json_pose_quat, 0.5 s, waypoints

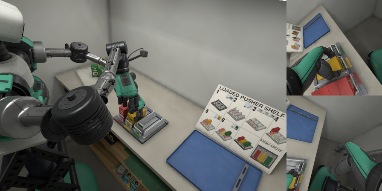R 404 -220 334, 5 16 -99, -5 -99 -16, 51, tips 15 14 124, 24 80 126, 6 80 125, -10 40 66, -22 39 60. L 497 -64 97, -15 14 -98, -31 94 18, 45, tips 16 -16 124, 25 -76 125, 7 -77 125, -11 -43 56, -22 -42 50. Base. Camera 185 -695 772, 41 69 -60, 88 -47 6
{"right": {"position": [0.404, -0.220, 0.334], "rotation": [0.080, -0.996, 0.029, -0.023], "gripper": 0.051, "thumb": [0.015, 0.014, 0.124], "index": [0.024, 0.080, 0.126], "middle": [0.006, 0.080, 0.125], "ring": [-0.010, 0.040, 0.066], "little": [-0.022, 0.039, 0.060]}, "left": {"position": [0.497, -0.064, 0.097], "rotation": [0.064, 0.161, -0.982, -0.080], "gripper": 0.045, "thumb": [0.016, -0.016, 0.124], "index": [0.025, -0.076, 0.125], "middle": [0.007, -0.077, 0.125], "ring": [-0.011, -0.043, 0.056], "little": [-0.022, -0.042, 0.050]}, "base": [0.000, 0.000, 0.000]}

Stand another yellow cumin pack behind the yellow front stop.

{"right": {"position": [0.404, -0.219, 0.334], "thumb": [0.015, 0.013, 0.124], "little": [-0.021, 0.039, 0.059]}, "left": {"position": [0.493, -0.066, 0.095], "rotation": [0.080, 0.160, -0.981, -0.079], "gripper": 0.031, "thumb": [0.018, -0.039, 0.119], "index": [0.022, -0.065, 0.123], "middle": [0.006, -0.066, 0.122], "ring": [-0.010, -0.043, 0.056], "little": [-0.021, -0.041, 0.051]}}
